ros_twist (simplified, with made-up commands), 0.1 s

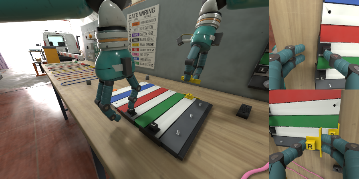R 514 -186 964, -18 20 -96, 66 -70 -27, 24, tips 0 -21 146, 12 20 146, -12 21 146. L 413 31 907, 5 -6 -100, 68 -73 8, 36, tips 0 27 145, 12 -26 146, -12 -26 147. Base. Head 0 24. Camera 200 0 1057, 91 0 -40, 0 -100 0

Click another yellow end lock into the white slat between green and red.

right_twist: {linear: {x: 0.000, y: 0.000, z: 0.000}, angular: {x: 0.00, y: 0.00, z: 0.00}}
right_gripper: {position: 0.009}
right_thumb: {thumb_x: 0.000, thumb_y: 0.000, thumb_z: 0.000}
right_index: {index_x: 0.000, index_y: 0.000, index_z: 0.000}
right_middle: {middle_x: 0.000, middle_y: 0.000, middle_z: 0.000}
left_twist: {linear: {x: 0.001, y: 0.005, z: -0.041}, angular: {x: 0.00, y: 0.00, z: 0.00}}
left_gripper: {position: 0.035}
left_thumb: {thumb_x: 0.000, thumb_y: 0.000, thumb_z: 0.000}
left_index: {index_x: 0.000, index_y: 0.000, index_z: 0.000}
left_middle: {middle_x: 0.000, middle_y: 0.000, middle_z: 0.000}
cmd_vel: {linear: {x: 0.000, y: 0.000}, angular: {z: 0.00}}
head: {pan: 0.00, tilt: 0.00}
